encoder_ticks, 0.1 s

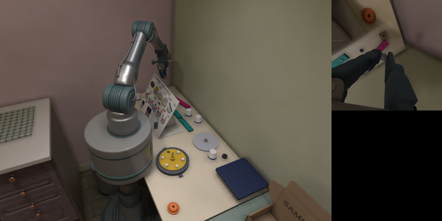R joints -65 54 76 -2 34 97, 346 662 213, 13 23 -97, 49 83 26, 15. Torso joints 337. Base. Camera 111 -842 1022, 13 78 -61, 99 -16 0
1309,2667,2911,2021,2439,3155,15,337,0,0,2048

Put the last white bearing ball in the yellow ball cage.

1365,2611,2982,2098,2433,2931,0,337,0,0,2048
